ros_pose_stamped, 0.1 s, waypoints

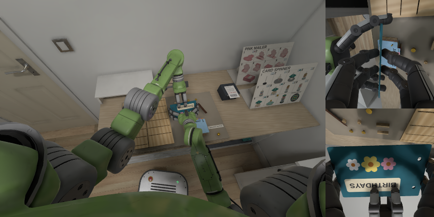R 502 -78 191, 84 11 -53, -22 97 -15, 126, tips 18 -80 142, 18 82 141, -18 82 141, -18 -81 142. L 508 -62 228, -46 -24 -86, 86 12 -50, 1, tips 18 9 146, 18 -8 146, -18 -8 146, -18 9 147. Base. Camera 101 6 852, 51 5 -86, 10 -99 0
right_pose: {position: {x: 0.5022, y: -0.0778, z: 0.1915}, orientation: {x: -0.131, y: 0.864, z: -0.011, w: 0.486}}
right_gripper: {position: 0.1261}
right_thumb: {thumb_x: 0.0185, thumb_y: -0.0801, thumb_z: 0.1419}
right_index: {index_x: 0.0184, index_y: 0.0818, index_z: 0.1412}
right_middle: {middle_x: -0.0184, middle_y: 0.0819, middle_z: 0.1412}
right_ring: {ring_x: -0.0184, ring_y: -0.0811, ring_z: 0.1416}
left_pose: {position: {x: 0.5083, y: -0.0624, z: 0.2275}, orientation: {x: -0.616, y: -0.740, z: 0.248, w: 0.105}}
left_gripper: {position: 0.0009}
left_thumb: {thumb_x: 0.0185, thumb_y: 0.0088, thumb_z: 0.1464}
left_index: {index_x: 0.0184, index_y: -0.0081, index_z: 0.1462}
left_middle: {middle_x: -0.0184, middle_y: -0.0082, middle_z: 0.1464}
left_ring: {ring_x: -0.0184, ring_y: 0.0087, ring_z: 0.1469}
base: {forward: 0.0000, left: 0.0000, turn_left: 0.000}

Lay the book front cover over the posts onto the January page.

right_pose: {position: {x: 0.5029, y: -0.0777, z: 0.1921}, orientation: {x: -0.131, y: 0.864, z: -0.011, w: 0.486}}
right_thumb: {thumb_x: 0.0185, thumb_y: -0.0573, thumb_z: 0.1489}
right_index: {index_x: 0.0184, index_y: 0.0451, index_z: 0.1507}
right_middle: {middle_x: -0.0184, middle_y: 0.0444, middle_z: 0.1506}
right_ring: {ring_x: -0.0184, ring_y: -0.0400, ring_z: 0.1518}
left_pose: {position: {x: 0.5080, y: -0.0626, z: 0.2274}, orientation: {x: -0.616, y: -0.742, z: 0.244, w: 0.103}}
left_gripper: {position: 0.0085}
left_thumb: {thumb_x: 0.0185, thumb_y: 0.0138, thumb_z: 0.1464}
left_index: {index_x: 0.0184, index_y: -0.0131, index_z: 0.1462}
left_middle: {middle_x: -0.0184, middle_y: -0.0142, middle_z: 0.1464}
left_ring: {ring_x: -0.0184, ring_y: 0.0147, ring_z: 0.1469}
base: {forward: -0.0004, left: -0.0006, turn_left: 0.000}
